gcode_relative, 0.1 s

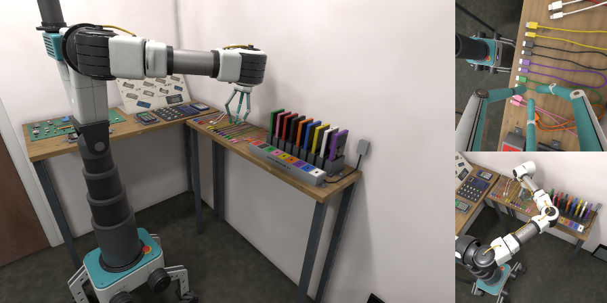R 584 -106 923, -20 9 -97, 91 -36 -22, 20, tips 0 -17 199, 14 8 200, -14 8 200. Base. Camera -181 -922 1358, 58 66 -47, 75 -66 0

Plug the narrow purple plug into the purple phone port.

G91 G1 X-2.2 Y2.4 Z-1.7 A0.1 B0.5 C1.7 S20.5
